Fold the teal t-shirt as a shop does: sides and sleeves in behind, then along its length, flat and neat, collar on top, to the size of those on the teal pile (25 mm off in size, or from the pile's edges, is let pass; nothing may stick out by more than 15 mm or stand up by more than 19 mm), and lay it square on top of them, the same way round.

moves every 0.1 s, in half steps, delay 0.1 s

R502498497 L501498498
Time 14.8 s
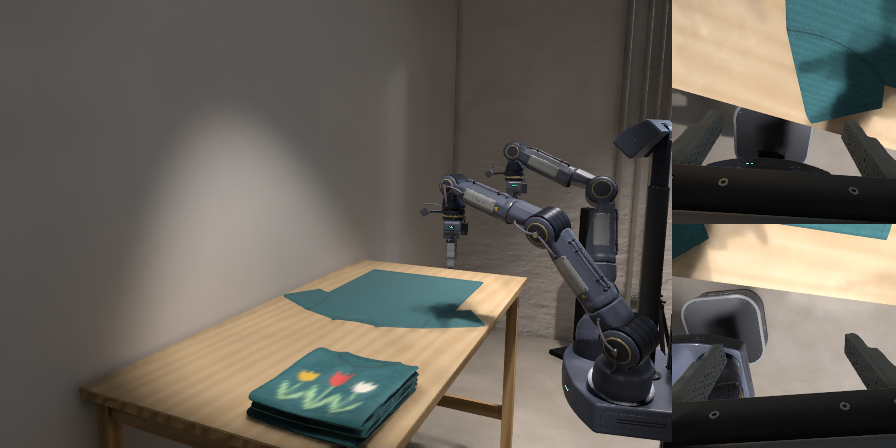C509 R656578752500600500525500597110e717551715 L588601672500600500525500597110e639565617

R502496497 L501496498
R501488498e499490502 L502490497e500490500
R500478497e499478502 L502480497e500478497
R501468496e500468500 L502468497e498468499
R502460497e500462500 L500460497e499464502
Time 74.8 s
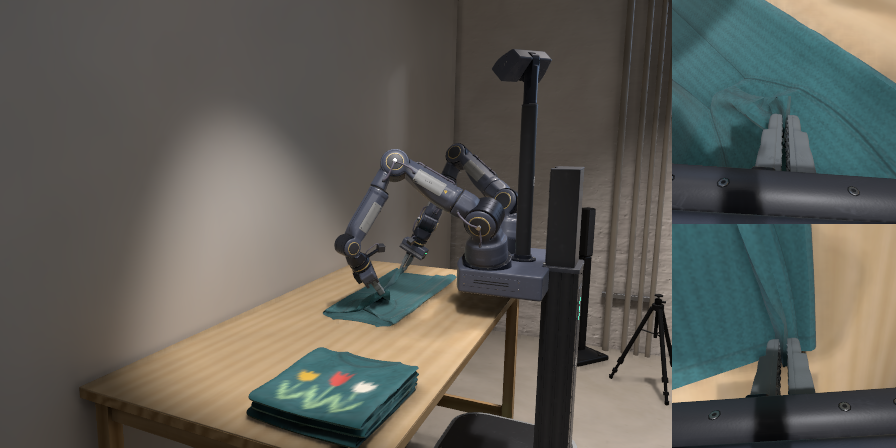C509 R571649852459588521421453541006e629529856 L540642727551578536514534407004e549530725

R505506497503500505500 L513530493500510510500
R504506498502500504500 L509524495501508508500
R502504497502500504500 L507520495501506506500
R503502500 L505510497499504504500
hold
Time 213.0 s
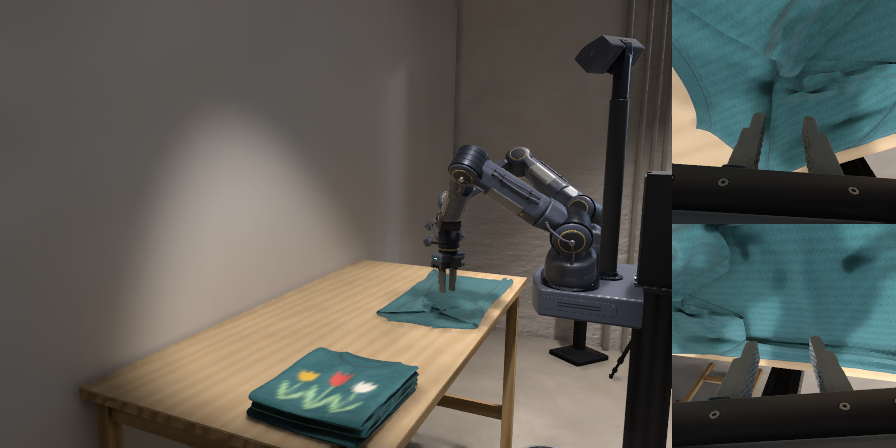C509 R611622768512593466545526585046e673530793 L592635707500600500581500559034e592526647

L509552505
L507552503
L504544501
L503534500e488528511
L503524500
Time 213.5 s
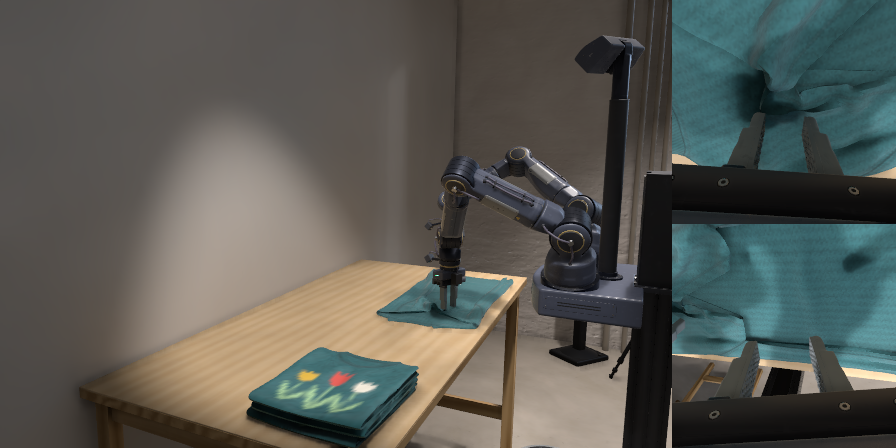C509 R611622768512593466545526585046e673530793 L593649709500600500581500559034e589534654

L501516498
L501512498
L501508498502500501495
L503504500
L504502501500500500490
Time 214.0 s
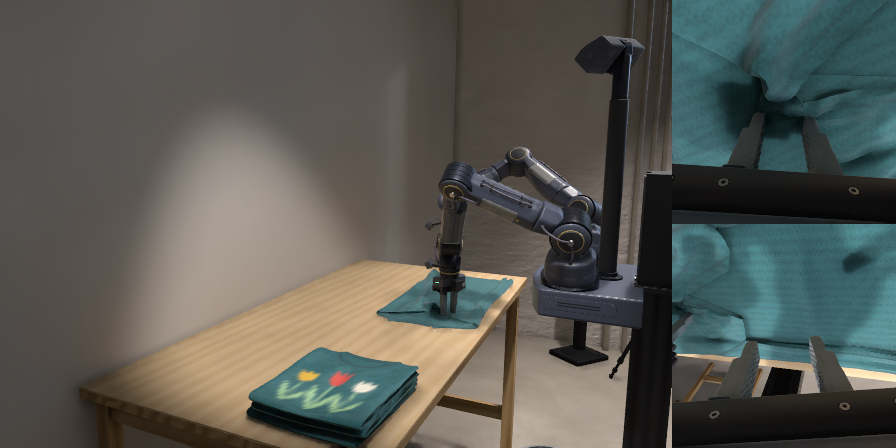C509 R611622768512593466545526585046e673530793 L593653709500600500581500559034e588538655

L506500502500500500490
L506500502500500500496
L504500501
L504500501500500500496
L506498502
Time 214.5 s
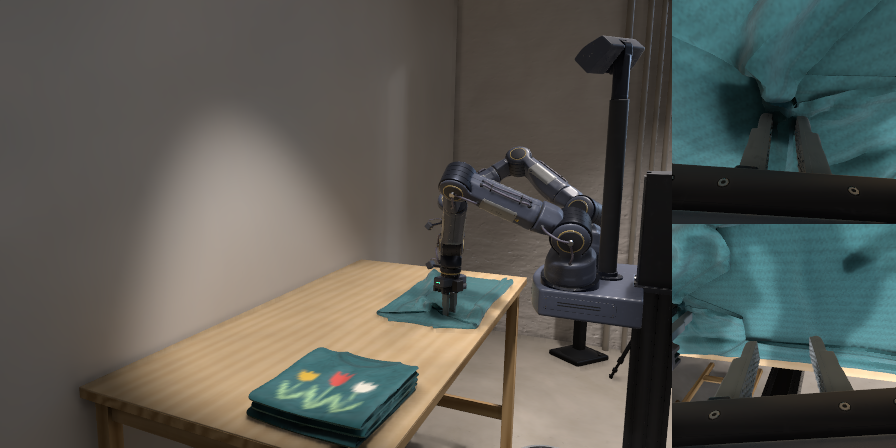C509 R611622768512593466545526585046e673530793 L594654709500600500581500559021e588538656

L506500502500500500496
L506500502
L504500501500500500497
L504498501
L504500501500500500495
